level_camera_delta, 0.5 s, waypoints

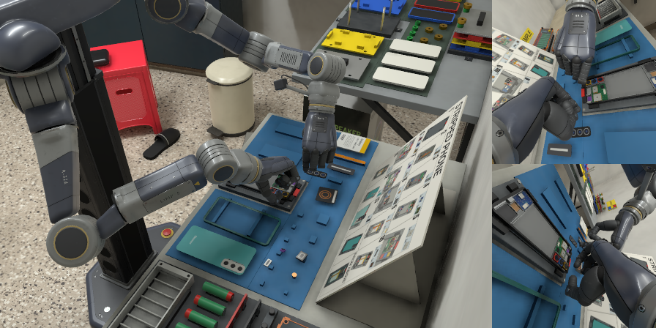R 54 798 765, 44 89 -15, 53 -13 84, 7, tips 17 31 106, 18 63 108, 7 43 71, -10 41 63, -22 41 56. L 109 786 841, -10 99 -4, 12 5 99, 0, tips 21 -44 80, 17 -47 124, 6 -43 74, -10 -40 66, -22 -39 60. Base. Camera 834, -3 67 74, 100 5 0

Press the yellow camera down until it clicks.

R481490425527519543500t500500500i500500500m499500502r500500502l501498503 L454503445500500500500t500500500i500500500m500500500r500500500l500500500 B500500500
